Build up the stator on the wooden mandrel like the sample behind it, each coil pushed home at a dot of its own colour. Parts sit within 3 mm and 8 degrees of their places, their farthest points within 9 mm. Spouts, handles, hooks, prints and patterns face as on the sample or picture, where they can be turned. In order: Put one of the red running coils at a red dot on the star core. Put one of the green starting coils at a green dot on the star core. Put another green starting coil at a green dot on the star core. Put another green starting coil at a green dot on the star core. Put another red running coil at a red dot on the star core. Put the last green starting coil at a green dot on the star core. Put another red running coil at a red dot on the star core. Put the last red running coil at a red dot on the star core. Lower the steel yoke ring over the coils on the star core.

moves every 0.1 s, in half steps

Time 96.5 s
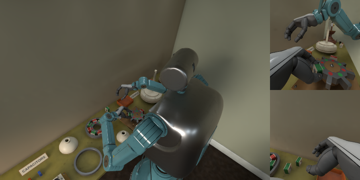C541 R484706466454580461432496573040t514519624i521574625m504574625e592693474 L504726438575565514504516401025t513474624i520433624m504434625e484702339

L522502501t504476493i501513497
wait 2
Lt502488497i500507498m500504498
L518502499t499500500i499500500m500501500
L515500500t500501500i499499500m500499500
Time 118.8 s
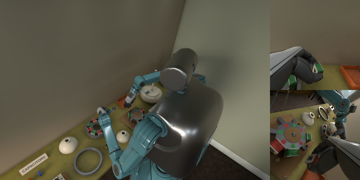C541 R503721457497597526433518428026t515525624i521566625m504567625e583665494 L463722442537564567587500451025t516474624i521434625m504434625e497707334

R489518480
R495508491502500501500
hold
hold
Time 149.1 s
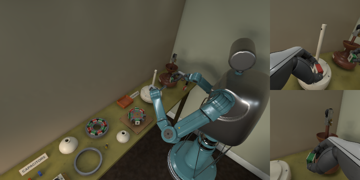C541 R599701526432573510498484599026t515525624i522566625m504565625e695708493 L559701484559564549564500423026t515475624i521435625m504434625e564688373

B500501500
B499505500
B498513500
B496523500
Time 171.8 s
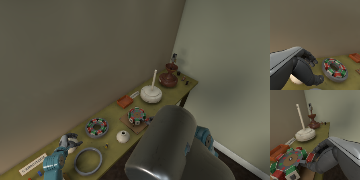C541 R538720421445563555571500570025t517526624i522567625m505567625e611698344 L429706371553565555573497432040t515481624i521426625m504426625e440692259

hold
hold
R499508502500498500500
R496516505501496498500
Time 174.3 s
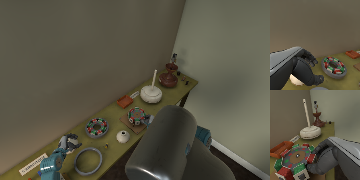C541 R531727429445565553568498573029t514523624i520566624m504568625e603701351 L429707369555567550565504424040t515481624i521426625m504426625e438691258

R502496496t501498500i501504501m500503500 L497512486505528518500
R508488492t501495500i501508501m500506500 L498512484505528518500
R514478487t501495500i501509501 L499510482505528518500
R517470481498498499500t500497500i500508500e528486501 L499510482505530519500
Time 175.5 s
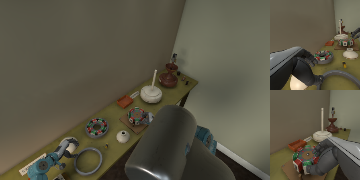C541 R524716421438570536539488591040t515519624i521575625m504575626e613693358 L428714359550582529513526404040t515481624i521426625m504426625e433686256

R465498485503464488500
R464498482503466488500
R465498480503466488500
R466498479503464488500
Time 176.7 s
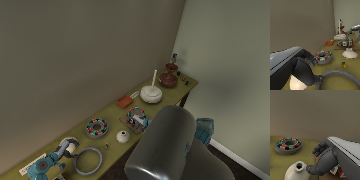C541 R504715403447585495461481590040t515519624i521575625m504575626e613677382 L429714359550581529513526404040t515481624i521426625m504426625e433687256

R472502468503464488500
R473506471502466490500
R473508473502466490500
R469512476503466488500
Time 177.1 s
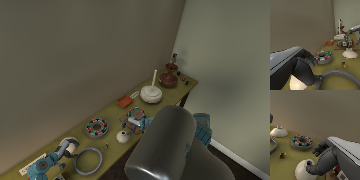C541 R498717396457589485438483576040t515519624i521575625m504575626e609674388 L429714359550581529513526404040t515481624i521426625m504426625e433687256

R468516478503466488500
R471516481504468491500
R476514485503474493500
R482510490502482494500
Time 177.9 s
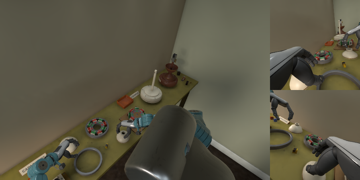C541 R492721392469592478420487558040t515519624i521575625m504575626e600674393 L429714359550581529513526404040t515481624i521426625m504426625e433687256

R500500500
hold
Lt500501501i500498501
Lt500507502i499491502m500509497
Lt500518501i497480501m500522480
Lt500526499i495475499m501529461
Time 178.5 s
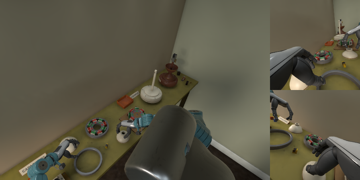C541 R492721392469592478420487558040t515519624i521575625m504575626e600674393 L429714359550581529513526404050t515492626i519412627m504442614e433687256

Lt500524497i495479497m502521455
Lt500516497i497487497
Lm501502489
Lm500500496
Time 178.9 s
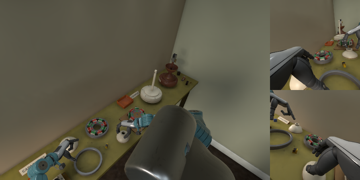C541 R492721392469592478420487558040t515519624i521575625m504575626e600674393 L429714359550581529513526404071t515512623i515395624m506457577e433687256

Lm500500498
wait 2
Rt500496501i499505501m500494497
Rt499486502i497516502m501479485
Rt500476500i496524500m501473468
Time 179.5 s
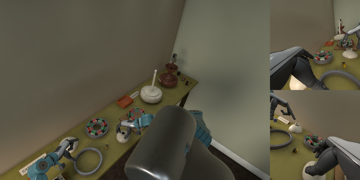C541 R492721392469592478420487558047t515511626i520585627m505561617e600674393 L429714359550581529513526404072t515512623i515394624m506456575e433687256

Rt500474498i495523498m502476455
Rt500480497i496517497m501488467
hold
Rt500496499m500499494
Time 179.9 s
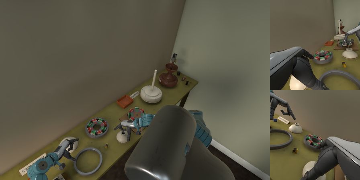C541 R492721392469592478420487558071t515488623i515605624m506543578e600674393 L429714359550581529513526404072t515512623i515394624m506456575e433687256

Rm500500496
hold
hold
Rm500500499
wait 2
R496498498502496501500t500503501i500495501 L501502498501504503500t500491501i500503501
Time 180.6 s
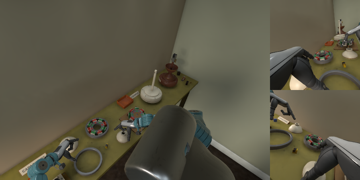C541 R492721392469592478419487558071t515488623i515604624m506543574e600674393 L429714359550582529512526404072t515512623i515394624m506456575e433687256

R492496494503490499500t500509501i500490501 L500504496502508505500t500485502i499509502
R485492489504484500500t500511501i500487501 L500506491502512510500t500483501i500511501
R480488487508478501500t500512500 L500506489503518512500t500486501i500512501
R475488483510472502500t500511500i500492499 L500510485504524515500t500488500i500511500
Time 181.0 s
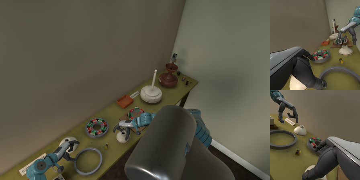C541 R489719389471593478413484546051t515501624i515590626m506543574e597674395 L428715357547585525500529404047t515494625i515407626m506456575e433686257

R471490481510470502500t500512500i500490500 L500512485505528518500t500487500i500512500
R469492480509468504500t500514500i500489500 L501514483505528518500t500488500i500511500
R468498478509466504500t500512500i500488500e466490518 L502512481505528518500t500489500i500511500
R468504478510466502500t500511500i500489500 L502512481505530519500t500491500i500512500
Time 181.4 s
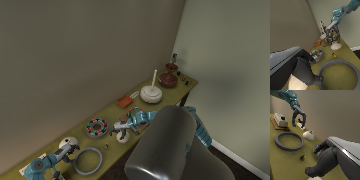C541 R482718385475594478405479522030t515515624i515577626m506543574e591673398 L428718353540590520476531408027t515480625i515421626m506456575e432685258

R468506478510466502500t500509500i500488500 L501512483505530519500t500492500i500512500
R466508477510468502500t500509500i500494500 L501514483504530517500t500499500i500506500
R468510478512468503500t500509500i500494500 L502514481504528517500t501495499i501507499m500500499
R469510476512466503500t500501500i500495499 L502512481505528518500t500499500i500503500m500500499
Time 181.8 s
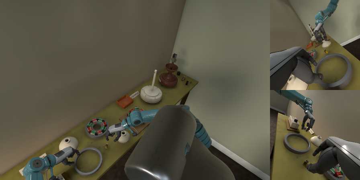C541 R476720380478595480403477497016t515525624i515568626m506543574e582672401 L428721349531594515453529417016t515475624i516431625m506457574e431683260

R469510476510466502500t501508498i501486497m500500498 L502512481505530519500t500497499i500504499
R466510477510466502500t500502500i500498500m500501500 L502512481505530519500t501490497i501511497m500500498
R466510477510466502500t501508498i501494498m500500499 L501514483505528518500t500499500i500501500m500500501
R468510478510466502500t500498501i499506501m500500501 L501512483504524515500t501492498i501508498m500500499
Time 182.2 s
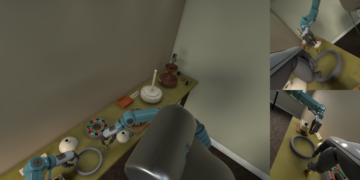C541 R469722375481597482407477471007t516530623i516561624m506544573e571673402 L428724345521597513433525430008t516470623i516437624m506457573e430682261

R468510478512468503500t500499501 L502510486503520512500t499504502i499496502m500500502
R468510478512468503500 L500506489502516510500t500497500i500503500m500499500
R468512478510468502500 L499504493501512507500t501491498i501509498m500500498
R472510479509470504500 L499502497t499502500i499497500m500500501
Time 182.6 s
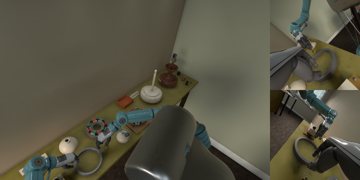C541 R462724370483597485417478449012t515528625i515565625m506544574e560674400 L428725343516598513424521438000t516465623i517443624m506456572e430682261

R477506482507474503500 Lt499505501
R483504488506482501500 L502500501500500500500t499508502m500500502
R488504493504488500500
R493502495
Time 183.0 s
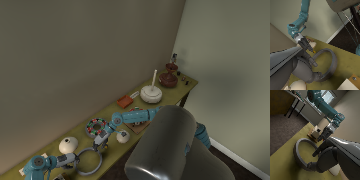C541 R459725367484598487424479438012t515528625i515566625m506544574e554675398 L428725343516598513424521438011t515472624i515434625m506456575e430682261

hold
hold
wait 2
R500508500 L501508498
R500514500 L501516498
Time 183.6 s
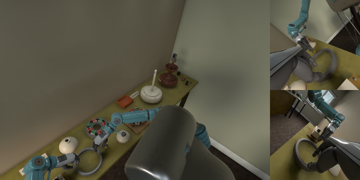C541 R459726367484598487424479438012t515528625i515566625m506544574e553675398 L428726343516598513424521438012t515472624i515434625m506456575e430682261

R500524500 L501524498
R500530500 L501530498
R500532500 L501532498
R500530500 L500532500
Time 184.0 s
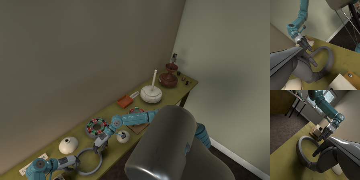C541 R459731367484598487424479438012t515528625i515566625m506544574e553677396 L428732342516598513424521438012t515472624i515434625m506456575e431684261

R500528500 L500530500
R500526500e498506495 L500526500
R500520500e499502497 L500520500
R500514500 L500514500
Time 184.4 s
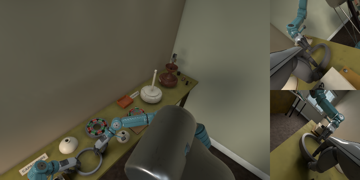C541 R459737367484598487424479438012t515528625i515566625m506544574e552679395 L428737342516598513424521438012t515472624i515434625m506456575e433685263

hold
R500506500500500500500
hold
Lt500501500
hold
R501506498t499506499i500496500 Lt500495500i500503500
Rt499506500 Lt500496500
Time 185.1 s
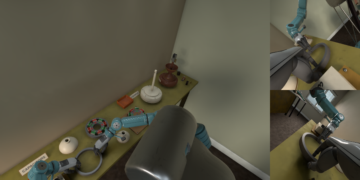C541 R459737367484598487424479438011t516528625i515565625m506544574e552679395 L428737342516598513424521438011t515472624i515435625m506456575e433685263

Li500503500
Rt500504500i500496500 Lt500496500i500504500
Rt500505500i500496500
Rt500505500i500496500 Lt500496500i501504500
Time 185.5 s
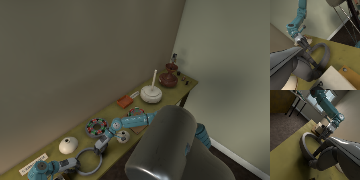C541 R459737367484598487424479438002t515535625i515561625m506543574e552679395 L428737342516598513424521438004t515467624i515439625m506456574e433685263

Rt500505500i500501500 Lt500496500i501504500
Rt501505498i501495498 Lt500496500i500499500
Rt502515494i503484494m500500498 Lt499500500i499500500
Rt503524489i505474489m500500497 Lt500491497i501510497m500500498
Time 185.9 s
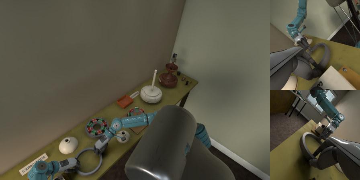C541 R459738367484598487424479438000t515537624i516559625m506544574e552679395 L428738342516598513424521438001t515464625i516439625m506456574e433685263

Rt503526488i505473488 Lt502481492i504521492m500500497
Rm500500497 Lt503474488i505527488m500500497
R500498500m500500497 L500500500m500500497
R500494500m500500497 L500496500t502475489m500500497
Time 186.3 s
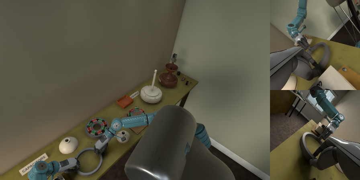C541 R459738367484598487424479438000t515538624i516558625m506544570e552679395 L428738342516598513424521438000t516462623i517442625m506456571e433685263

R500488500m500500497 L502488501i504526488m500500497
R500478500 L502478501m500500497
R506468501499502502500m500500497 L506468502502502501500
R516460503499504502500 L513460506502504501500m500500497
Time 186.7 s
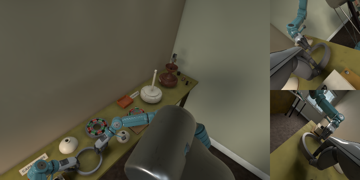C541 R459734367484598487424479438000t515538624i516558625m506544567e554678396 L429734342516598513424521438000t516462624i516442625m506456568e432684262

R531452505500508500500 L524452510500506500500e489486500
R544448504500510500500t504526488m500500497 L535450515500510500500
R558450503500512500500 L547448518500514500500m500500497
R567450505500516500500 L558448523500516500500
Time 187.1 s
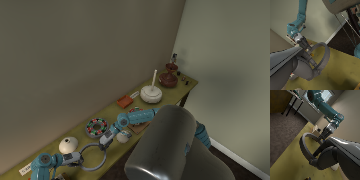C541 R468724368483598489420479444000t515538624i516558625m506544564e564673401 L436724345516598512420520444000t516462624i516442625m507456565e431682263

R567452505498516499500 L557450525500516500500
R561456505498514499500 L550458521500514500500m500499499
R547466503500510500500 L539466517501510498500
R532476501500506500500 L528476512501508498500
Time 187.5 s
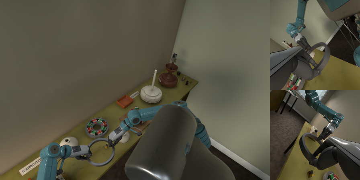C541 R481715369482598491415479452000t515538624i516558625m506544563e579667404 L446715350517598510415520452000t516462624i516442625m507455563e431681268

R520486500498504499500 L517484507
R509492500
hold
hold
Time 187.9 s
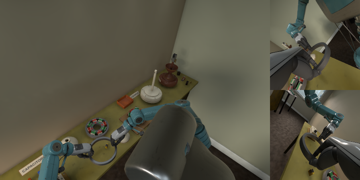C541 R483713369482598490414479454000t515538624i516558625m506544563e581666404 L449714351518598510414521454000t516462624i516442625m507455563e431680270

hold
B500497500
B502490500
L502498501 B504480500
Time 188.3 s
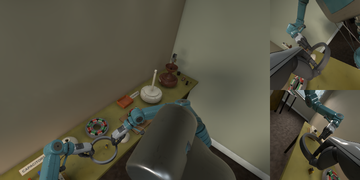C541 R485713371482598490414480454000t515538624i516558625m506544563e582666406 L450714353518598510414521454000t516462624i516442625m507455563e432680271

B507470500
R501500503499500502500 B508461500
B510453500
R502498501 B511447500
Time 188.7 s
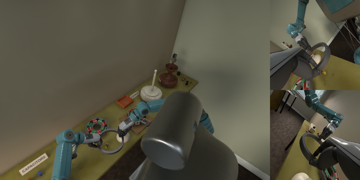C541 R495713388482598490414479454000t515538624i516558625m506544563e591666420 L460714369518598510414521454000t516462624i516442625m507455563e441681285

B513441500
B513438500
B513436500
B513436500
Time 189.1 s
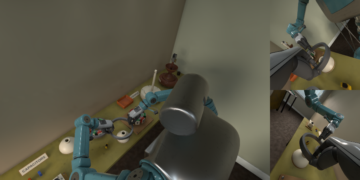C541 R510713412481598490414479454000t515538624i516558625m506544563e606666444 L475714394518598510414521454000t516462624i516442625m507455563e456680309

B514437500
B513441500
B512445500
B510451500
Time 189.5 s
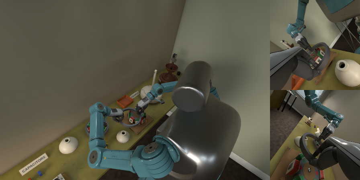C541 R523713435481598490414479454000t515538624i516558625m506544563e620666467 L489714417518598510414521454000t516462624i516442625m507455563e470680333

B508459500
B507468499
B505477499
B503487500
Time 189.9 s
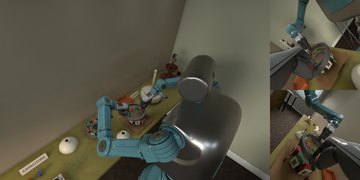C541 R531714447481598490414479454000t515538624i516558625m506544563e628666480 L496714428518598510414520454000t516462624i516442625m507455563e478680346

hold
hold
hold
hold
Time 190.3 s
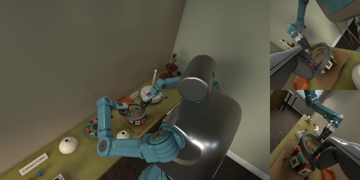C541 R530713446481598490414479454000t515538624i516558625m506544563e629666481 L496714428518598510414521454000t516462624i516442625m507455563e478680347

hold
hold
hold
R509500500500502500500 L506500502500502500500
R515504500500504500500 L513504506500504500500
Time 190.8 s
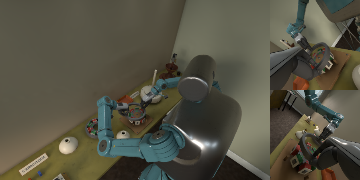C541 R531714447481598490413479454000t515538624i516558625m506544563e629666481 L496714428518598510414521454000t516462624i516442625m507455563e478681347

R522508501500506500500 L519506506500506500500
R524508500500506500500 L521508507500506500500
R522506499500506500500 L518508508500506500500
R518504499 L515506506
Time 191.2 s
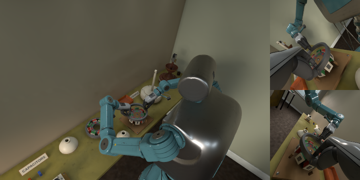C541 R536716447481598491412479458000t515538624i516558625m506544563e634665480 L500716430518598509412520458000t516462624i516442625m507455563e480681350

R511502500 L509502504500502500500
hold
hold
hold
R500504500 L500504500
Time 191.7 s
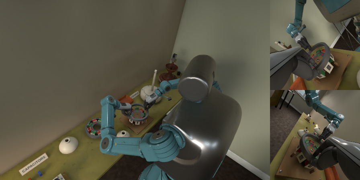C541 R537716447481598491411479459000t515538624i516558625m506544563e636665480 L501716430518598509411520458000t516462624i516442625m507455563e481681350

R500512500 L500510500t504475489
R500518500500502500500 L500516500
R500518500 L500518500
R502518501t505525488m500501499 L501518498
